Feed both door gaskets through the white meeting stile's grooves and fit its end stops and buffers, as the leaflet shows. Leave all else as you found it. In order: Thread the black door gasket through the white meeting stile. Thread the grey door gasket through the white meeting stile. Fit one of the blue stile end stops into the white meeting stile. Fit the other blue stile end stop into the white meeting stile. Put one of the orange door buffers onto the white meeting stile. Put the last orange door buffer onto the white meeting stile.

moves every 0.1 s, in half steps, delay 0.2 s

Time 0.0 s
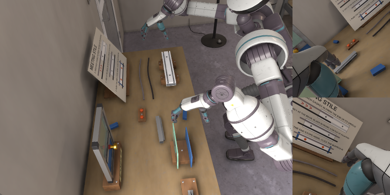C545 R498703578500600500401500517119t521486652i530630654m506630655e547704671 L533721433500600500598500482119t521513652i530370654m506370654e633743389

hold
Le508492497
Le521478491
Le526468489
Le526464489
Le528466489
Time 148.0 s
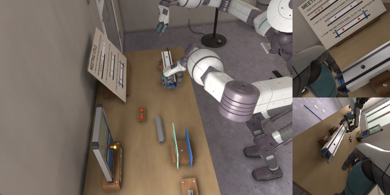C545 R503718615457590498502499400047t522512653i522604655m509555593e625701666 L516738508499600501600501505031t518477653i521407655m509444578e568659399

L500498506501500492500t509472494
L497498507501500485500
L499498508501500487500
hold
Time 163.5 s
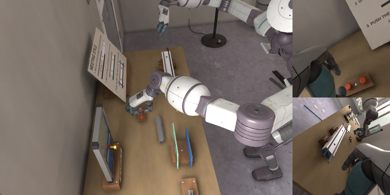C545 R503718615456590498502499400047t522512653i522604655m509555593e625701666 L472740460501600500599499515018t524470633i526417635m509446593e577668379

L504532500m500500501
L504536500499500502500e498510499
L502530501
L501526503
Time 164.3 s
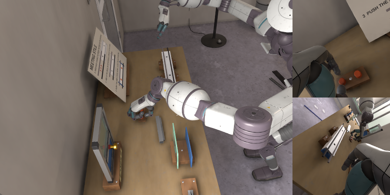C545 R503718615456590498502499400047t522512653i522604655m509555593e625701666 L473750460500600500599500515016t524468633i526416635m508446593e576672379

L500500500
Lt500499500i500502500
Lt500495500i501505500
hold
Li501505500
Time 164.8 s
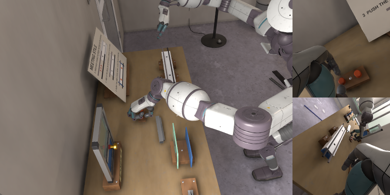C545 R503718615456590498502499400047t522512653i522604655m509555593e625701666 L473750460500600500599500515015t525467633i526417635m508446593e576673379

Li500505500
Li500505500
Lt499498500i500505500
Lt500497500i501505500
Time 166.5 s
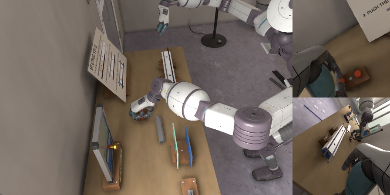C545 R503718615456590498502499400047t522512653i522604655m509555593e625701666 L473750460500600500599500515002t524460633i527429636m509446586e576673379

L500478500t501491496i502509496m500499497
L502472501e504482500
L502462505e503476503
L511444521t501490496i501510495m500500498e505470504
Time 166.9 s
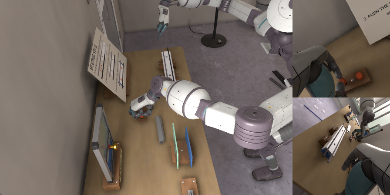C545 R503718615456590498502499400047t522512653i522604655m509555593e625701666 L473746460500600500599500515002t524460633i527429636m509445583e576671379

L522434538t501489495e499468513
L533428564i502511494m500500498e495458524
L540428586e487454540
L546452603e478464552
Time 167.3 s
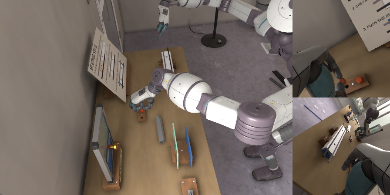C545 R503718615457590498502499400047t522512653i522604655m509555593e625701666 L475736464500600500599500515002t524460634i527429636m509445581e577666380

L546476614e472472562
L545492622t502488495m500499499e466480573
L545500622e465482581
L545502622e465486585
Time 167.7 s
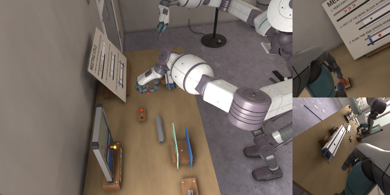C545 R503718615456590498502499400047t522512653i522604655m509555593e625701666 L484725485499600500599501515002t524460634i528429636m509445580e572658391

L545502622e468488588
L545504622e472488590
L545502622e475490593
L545500622e477494598
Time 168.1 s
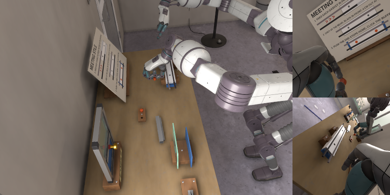C545 R503718615457590498502499400047t522512653i522604655m509555593e625701666 L494725511500600500599500515003t524460634i528429636m509444579e565655409

L546504620e480498602
L546506620e486496604
L545506616502502501500e490498603
L541514599e493506591
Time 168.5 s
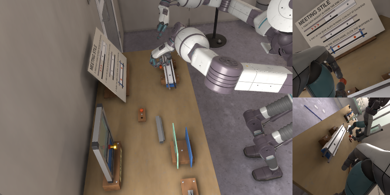C545 R503718615457590498502499400047t522512653i522604655m509555593e625701666 L503725537500600499599500515003t524460634i528429636m509444579e560653430

L534524579e495510573
L523528556
L516524536
L509514516
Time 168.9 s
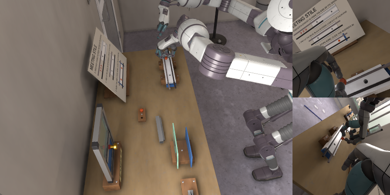C545 R503718615457590498502499400047t522512653i522604655m509555593e625701666 L512728558500600500599500514003t524460634i528429636m509444579e558654450

hold
hold
L500498500
hold
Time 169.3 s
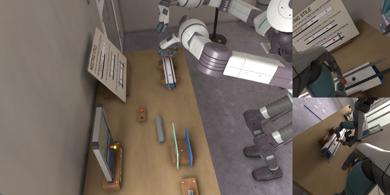C545 R503718615457590498502499400047t522512653i522604655m509555593e625701666 L514732563499600500599501514003t524460634i528429636m509444579e557656454

hold
L499500515e495518513
L497498529e490540522
L495498535e487554527
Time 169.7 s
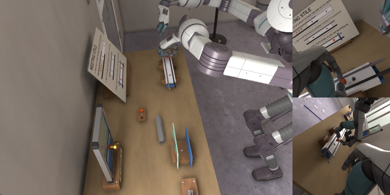C545 R503718615456590498502499400047t522512653i522604655m509555593e625701666 L514731563499600500599500514003t524460634i528429636m509444579e557656454

L495498530500498500500e490548526
L497502518e492542516
L500506506e495534502
L500512500e494532500
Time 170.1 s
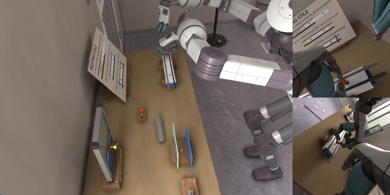C545 R503718615457590498502499400047t522512653i522604655m509555593e625701666 L513731569500600500599500515003t524460634i528429636m509444579e555665459

L496506499e495526496
L497508497
L499508497
L500506500t503488494
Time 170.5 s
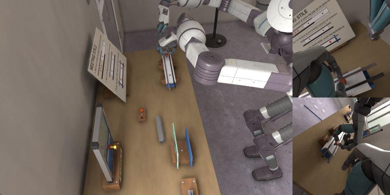C545 R503718615456590498502499400047t522512653i522604655m509555593e625701666 L513732570500600500599500515003t524460634i528429636m509444579e554672460

L500506500
L500506500
L501506503
hold
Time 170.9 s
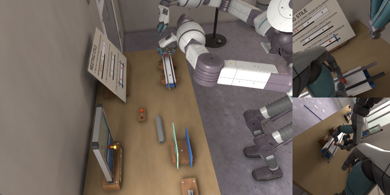C545 R503718615456590498502499400047t522512653i522604655m509555593e625701666 L513734570500600500599500515003t525460634i528429636m509444579e554673459

hold
hold
L500506500
L500510500
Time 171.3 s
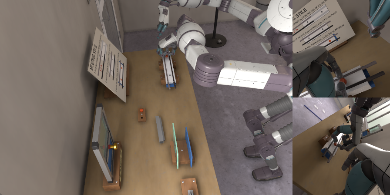C545 R503718615456590498502499400047t522512653i522604655m509555593e625701666 L513734570500600500599500515003t525460634i528429636m509444579e554673459

L499514502
L499518502
L501522503
L499524502
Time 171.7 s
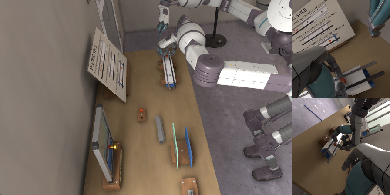C545 R503718615456590498502499400047t522512653i522604655m509555593e625701666 L513735570499600501599501515003t525460633i528429636m509444579e554674459

L499524502t500489496
hold
L501516503
L501508503
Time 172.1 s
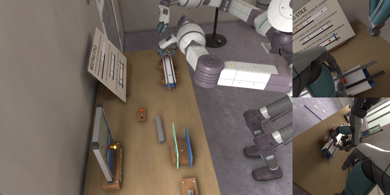C545 R503718615456590498502499400047t522512653i522604655m509555593e625701666 L513735570499600501599501515003t525460633i528429635m509444579e553675459

L501500503
L501494503
L501490503
L501488503
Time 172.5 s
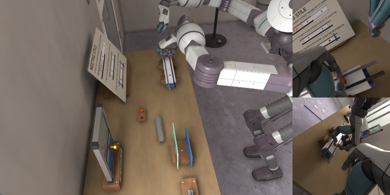C545 R503718615457590498502499400047t522512653i522604655m509555593e625701666 L513735570500600501599500515003t524460633i528429636m509444579e553674459

hold
hold
L500490500
hold
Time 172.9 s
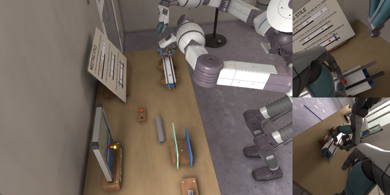C545 R503718615457590498502499400047t522512653i522604655m509555593e625701666 L513735570500600500599500515002t524459634i528429637m509444579e554674459

Lt501491496i501509495
Lt500497498i500503498
Lt501500500i500499500
Lt500501500
Lt500504501i499493501m500501505
Lt500506499i499492499m500500507
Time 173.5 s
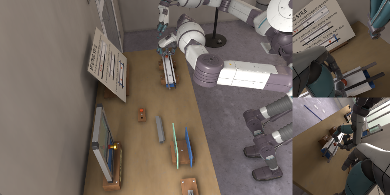C545 R503718615456590498502499400047t522512653i522604655m509555593e625701666 L513733570499600500599500515000t524458633i528431635m509444579e554674459

Lt500508499i498490499m500500507
Lt500508499i498491499m500500507
Lt500504500m500501506
Lm500501505
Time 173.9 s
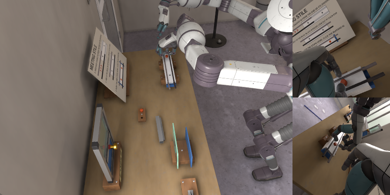C545 R503718615457590498502499400047t522512653i522604655m509555593e625701666 L513733570500600500599500515011t524464633i527421635m509444586e554674459

L500498500
L500480500e503484499
L498462493e504472495
L487460467e502474467
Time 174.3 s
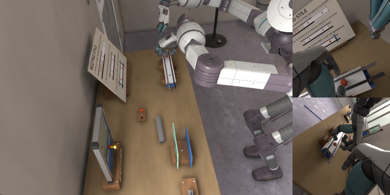C545 R503718615456590498502499400047t522512653i522604655m509555593e625701666 L513733570500600500599500515017t524468633i525415635m509445592e554674459

L474470434e499484442
L459486405e498496409
L452496390e501504397
L453502383e505508393
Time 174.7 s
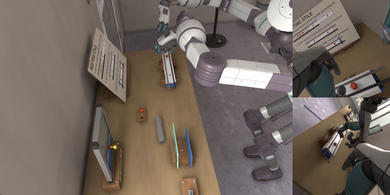C545 R503718616456590498502498400047t522512653i522604655m509555593e625700666 L510726563499600500599501515017t524468633i525415635m509445593e554669453

L453500383e510506397
L453502383e514504403
L453502383e518508402
R500500500 L451502383e521510405
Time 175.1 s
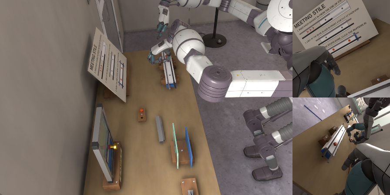C545 R503718615456590498502498400047t522512653i522604655m509555593e625701666 L500726539499600500599500515017t524468633i525415635m509445593e555670431

Re500496500 L451504383e524508411
L451502383e529506415
L452502385500498500500e528508421
Re496504499 L456520387e528520423
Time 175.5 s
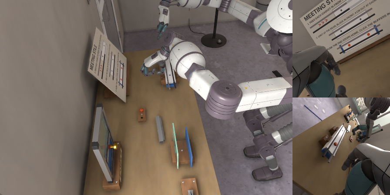C545 R503719615457590498502498400047t522512653i522604655m509555593e625701666 L490727514500600500599500515017t524468633i525415635m509445593e560672410

L455536388e530526428
L454542397500500500500
L463564407
L470560426
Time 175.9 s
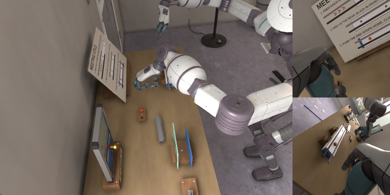C545 R503718615456590498502498400047t522512653i522604655m509555593e625700666 L480729490500600500599500515017t524468633i525415635m509445593e566675394

L477556444e517526468
L486546469
L496538488
L501532498
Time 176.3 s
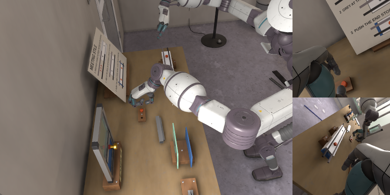C545 R503718615456590498502499400047t522512653i522604655m509555593e625700666 L474742473501600500599499515017t524468633i525415635m509445593e570682385

L500526500
L500516500
hold
hold
